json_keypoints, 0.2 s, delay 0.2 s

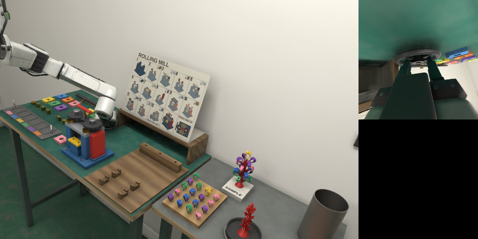R 862 256 29, 40 58 -71, -83 56 0, 44. Base. Camera 179 -851 741, 66 59 -46, 71 -70 12
{"arm": {"points": [814.2, 185.5, 113.7, 888.2, 237.8, 28.8, 835.5, 273.5, 28.7]}, "base": [0.0, 0.0, 0.000]}

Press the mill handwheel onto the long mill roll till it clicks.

{"arm": {"points": [814.3, 185.4, 113.2, 870.2, 250.0, 28.4, 853.7, 261.2, 28.3]}, "base": [0.1, 0.0, 0.000]}
